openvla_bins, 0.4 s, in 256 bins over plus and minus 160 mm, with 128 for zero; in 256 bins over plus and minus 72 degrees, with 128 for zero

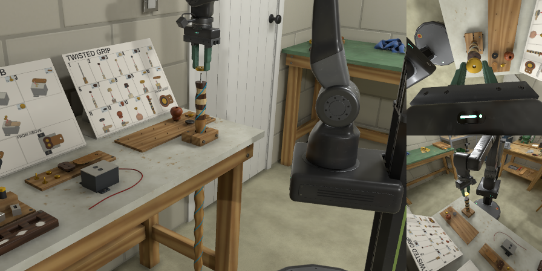R -6 -221 1469, -2 93 37, -78 -25 57, 35. Base. Camera 600, 2 -93 -37

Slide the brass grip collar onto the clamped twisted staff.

127 141 134 128 128 128 58 128 128 128
